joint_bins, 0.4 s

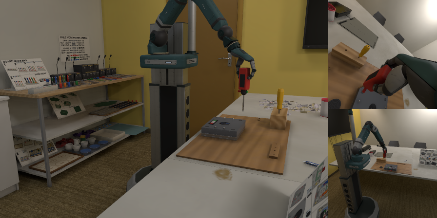R joints -70 35 106 2 -4, 252 556 266, 3 -2 -100, 30 95 -1, 36, tips 16 21 124, 23 72 125, 6 72 125. Torso joints 737. Base. Camera 1638 762 416, -88 -41 -22, -42 91 -1

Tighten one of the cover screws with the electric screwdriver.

143 125 144 115 127 57 128 128 128 128 128 128 128 128 128 128 128 128 128
